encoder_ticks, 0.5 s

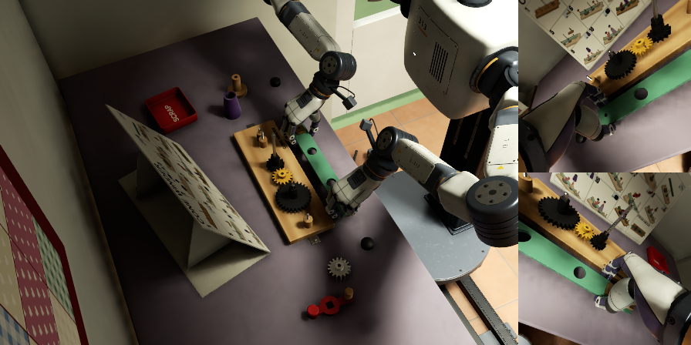R joints 82 39 -103 135 36 -89 102, 422 -93 29, 0 0 -100, 100 -1 0, 37, tips 15 20 124, 24 72 126, 6 72 125, -10 43 56, -22 42 51. L joints 102 47 -126 139 36 -72 106, 424 157 30, 0 0 -100, -100 1 0, 36, tips 15 -20 124, 24 -71 125, 6 -71 125, -10 -42 56, -22 -42 51. Torso joints 618. Base. Camera 866 853 1252, -19 -57 -80, -92 39 -6
2983,2488,874,3585,2463,1038,3205,37,15,20,124,24,72,126,6,72,125,-10,43,56,-22,42,51,3211,2587,618,3626,2453,1226,3253,36,15,-20,124,24,-71,125,6,-71,125,-10,-42,56,-22,-42,51,618,0,0,2048

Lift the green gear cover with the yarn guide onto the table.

2974,2488,866,3580,2448,1044,3207,39,15,18,124,24,74,126,6,74,125,-10,43,56,-22,42,51,3193,2587,619,3620,2437,1225,3254,38,15,-17,124,24,-73,125,6,-73,125,-10,-42,56,-22,-42,51,619,0,0,2048
